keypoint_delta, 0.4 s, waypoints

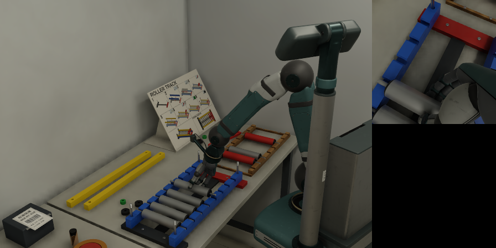R 7 890 1398, -63 71 -31, 42 65 63, 25, tips 15 27 124, 24 67 125, 6 67 125. Base. Camera 955, -1 41 91, 100 2 0

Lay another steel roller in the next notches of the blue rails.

R499515500506509511494490492t503529489i498484495m500486494 B500500500
